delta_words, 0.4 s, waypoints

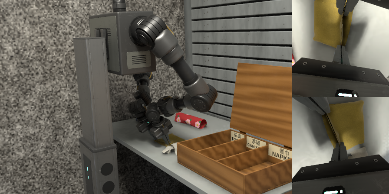R 82 615 1725, 32 90 31, 78 -43 44, 2. L 19 614 1805, 44 89 11, -78 44 -44, 2. Base. Camera 639, -1 21 98, 100 6 0

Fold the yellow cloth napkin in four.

R left 7 up 3 near 4 tipaway 0 open 20 L left 7 up 2 near 3 tipaway 0 open 20 B500500500
